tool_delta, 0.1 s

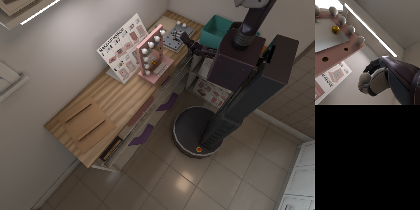R 91 842 947, -81 21 55, -27 -96 -4, 27, tips 13 19 104, 20 58 105, 5 59 105, -8 35 48, -18 34 43. Base. Camera 1817, -3 90 43, 100 4 0

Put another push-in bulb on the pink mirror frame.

R531511482484504489485t501521494i499490497m500489496r500500500l500500500
